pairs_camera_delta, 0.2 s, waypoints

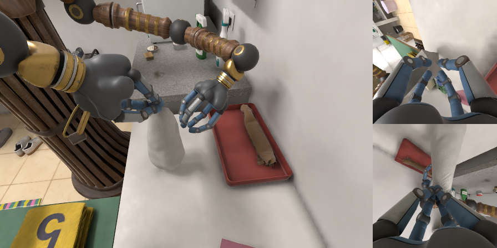R -80 -50 428, 55 16 82, -23 -92 33, 1, tips 0 -9 181, 11 -1 184, -2 12 184, -9 0 183. L 7 -1 617, -62 73 30, 44 1 90, 29, tips 0 24 178, 25 0 178, 0 -25 179, -25 0 179. Base. Camera 1419, -5 -68 -74

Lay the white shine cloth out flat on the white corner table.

R: grip=-1 thumb thumb_x=+0 thumb_y=+26 thumb_z=-17 index index_x=-43 index_y=+1 index_z=-27 middle middle_x=+2 middle_y=-39 middle_z=-26 ring ring_x=+40 ring_y=+0 ring_z=-26 | L: position x=-2 y=+2 z=+1 rotation rx=-0.3 ry=+0.0 rz=+0.6 grip=+1 thumb thumb_x=+0 thumb_y=+0 thumb_z=+0 index index_x=+0 index_y=+0 index_z=+0 middle middle_x=+0 middle_y=+0 middle_z=+0 ring ring_x=+0 ring_y=+0 ring_z=+0 | base forward=+0 left=+0 turn_left=+0.0
